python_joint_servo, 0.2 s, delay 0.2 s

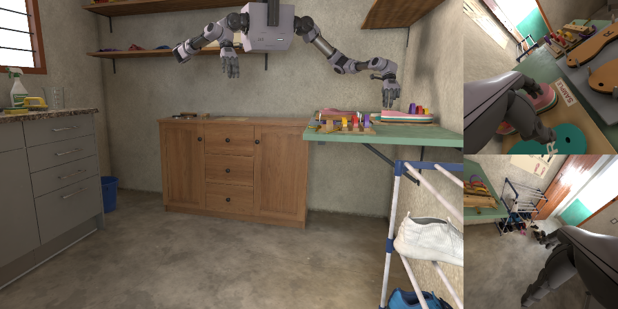R joints 0 59 127 -135 76 -148, 412 -310 1102, 0 0 -100, 100 0 0, 96, tips 15 -12 123, 26 105 124, 5 106 125, -16 106 122, -40 102 103. L joints 3 48 88 68 -59 -34, 478 505 954, 1 -1 -100, -89 46 -2, 75, tips 15 -2 124, 25 -91 126, 5 -92 125, -11 -40 66, -27 -38 59. Torso joints 588. Base. Camera 1884 -654 1049, -95 22 -22, 22 97 0
right.servo_j([-0.002, 1.035, 2.223, -2.358, 1.335, -2.575])
right.gripper.move(0.096)
right.move_thumb(0.015, -0.012, 0.123)
right.move_index(0.026, 0.105, 0.124)
right.move_middle(0.005, 0.106, 0.125)
right.move_ring(-0.016, 0.106, 0.122)
right.move_little(-0.040, 0.102, 0.103)
left.servo_j([0.047, 0.836, 1.538, 1.186, -1.024, -0.591])
left.gripper.move(0.075)
left.move_thumb(0.015, -0.002, 0.124)
left.move_index(0.025, -0.091, 0.126)
left.move_middle(0.005, -0.092, 0.125)
left.move_ring(-0.011, -0.040, 0.066)
left.move_little(-0.027, -0.038, 0.059)
torso.move(0.588)
base.move(0.000, 0.000, 0.000)

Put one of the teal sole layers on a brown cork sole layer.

right.servo_j([-0.003, 1.038, 2.223, -2.358, 1.334, -2.574])
left.servo_j([0.168, 0.877, 1.243, 1.347, -1.052, -0.864])
left.gripper.move(0.074)
